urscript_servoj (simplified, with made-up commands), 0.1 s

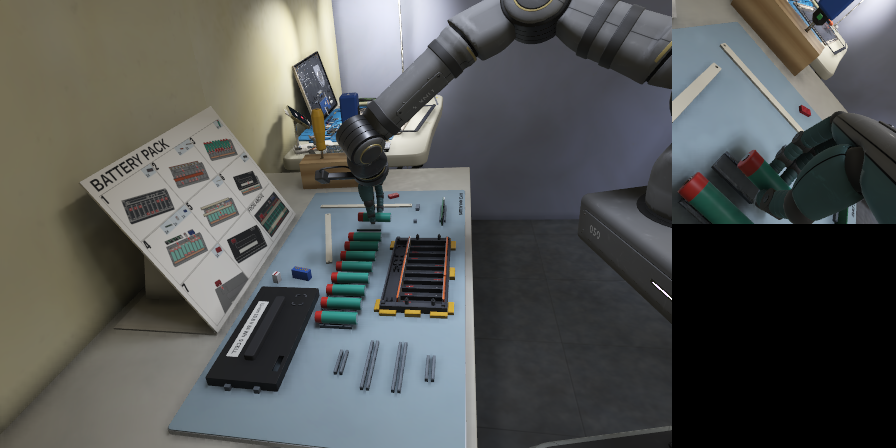R joints 46 58 34 82 104 -69 -55, 480 -289 56, -1 -1 -100, -27 -96 1, 13, tips 13 25 104, 18 51 105, 3 51 106. Torso joints 536. Base. Camera 554 582 481, 0 -89 -45, -99 6 -12
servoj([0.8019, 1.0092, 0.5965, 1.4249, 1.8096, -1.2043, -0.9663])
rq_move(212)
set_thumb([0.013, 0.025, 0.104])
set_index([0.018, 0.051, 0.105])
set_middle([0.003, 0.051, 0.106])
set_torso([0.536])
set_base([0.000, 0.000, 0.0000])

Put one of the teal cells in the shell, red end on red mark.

servoj([0.7988, 0.8939, 0.5982, 1.6510, 1.8060, -1.2330, -0.8429])
rq_move(255)
set_thumb([0.014, 0.038, 0.101])
set_index([0.017, 0.044, 0.102])
set_middle([0.003, 0.046, 0.104])
